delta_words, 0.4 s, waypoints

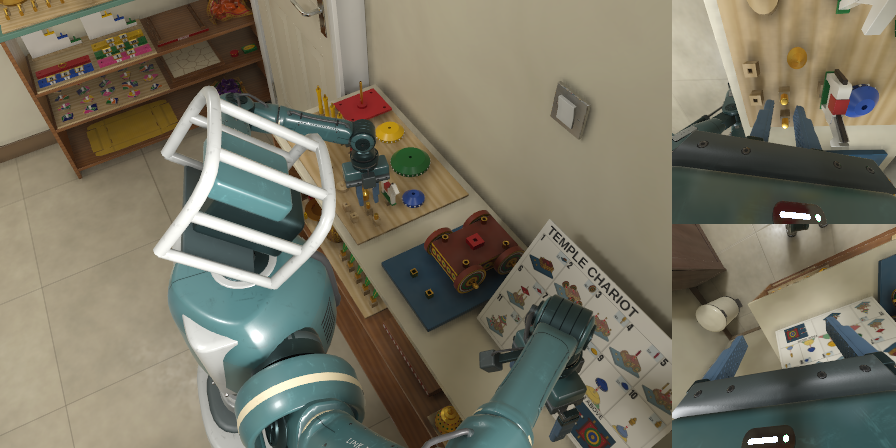R 224 893 400, 0 100 0, -30 0 96, 110. L -21 1170 1082, 1 100 -5, 98 0 20, 28. Base. Camera 1238, -7 76 65, 100 9 0

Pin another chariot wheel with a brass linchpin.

L left 1 down 18 away 1 tipaway 0 B500500500
